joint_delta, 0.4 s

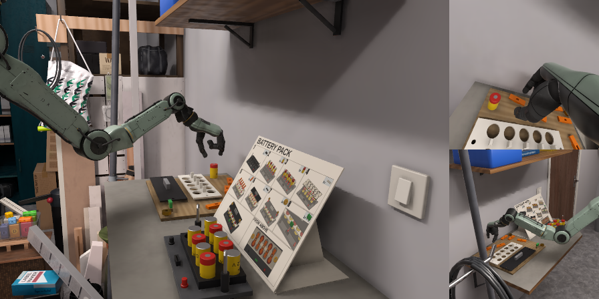R joints 16 38 78 -20 -75 41, 797 -255 140, 24 1 -97, 55 -82 13, 26, tips 19 25 149, 19 88 150, 8 52 89, -13 49 80. Torso joints 670. Base. Camera -422 -1006 453, 85 49 -20, 50 -87 2

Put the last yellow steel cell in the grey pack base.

R454560334436587646499t500499500i500500500m500499500r500500499
